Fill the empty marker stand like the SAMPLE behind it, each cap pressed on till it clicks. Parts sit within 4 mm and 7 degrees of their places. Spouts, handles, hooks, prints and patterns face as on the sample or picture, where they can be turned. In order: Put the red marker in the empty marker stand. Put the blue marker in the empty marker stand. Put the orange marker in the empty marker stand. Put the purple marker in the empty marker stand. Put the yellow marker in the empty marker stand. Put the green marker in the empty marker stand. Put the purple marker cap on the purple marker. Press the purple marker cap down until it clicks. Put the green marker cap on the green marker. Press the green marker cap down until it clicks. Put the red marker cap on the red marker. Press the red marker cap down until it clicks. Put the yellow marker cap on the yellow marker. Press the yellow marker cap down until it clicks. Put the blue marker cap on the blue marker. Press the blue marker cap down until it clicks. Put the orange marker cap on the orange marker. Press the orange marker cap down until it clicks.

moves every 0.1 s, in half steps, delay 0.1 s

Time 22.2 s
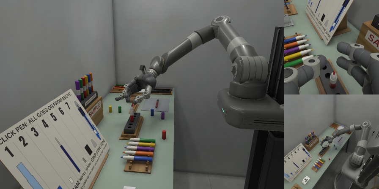C518 R488588495448550430421503561017t500479676i530518678m500519678r470619662e609507559

R497480439519526472500e469390421
R496484444519524474500e463394410
R497484446517522474500r500501499e460398396
R497486447517522474500e457406384
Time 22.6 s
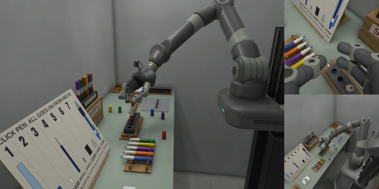C518 R488584482450569448435509575017t500479676i530519678m500519678r470624657e603483542

R496492450517522474500e456418378
R495496448515522476500e457432374
R496498450515520476500e462448379
R497500458514518479500e466464397
